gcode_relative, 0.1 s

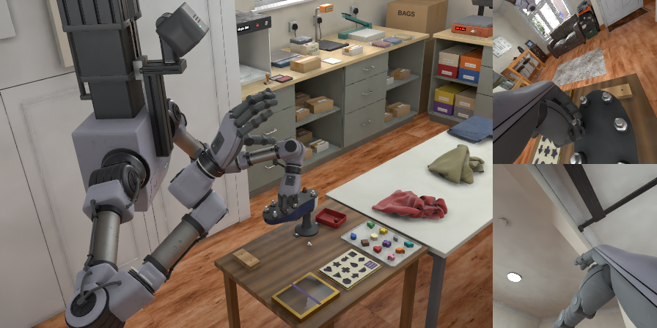R 429 -272 830, 91 40 9, 0 -23 97, 96, tips 15 -12 123, 26 105 124, 5 106 125, -16 106 122, -40 102 103. L 417 378 191, 0 0 -100, 24 97 0, 12, tips 15 -32 124, 21 -58 126, 5 -58 125, -12 -43 56, -28 -40 51. Base. Camera 514 -1243 1232, -13 88 -46, 99 11 -7

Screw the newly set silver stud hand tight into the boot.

T2 G91 G1 X0.0 Y0.0 Z0.0 A0.0 B0.0 C0.5 S12.3
T2 M100 (index) 0.1 -0.9 0.2
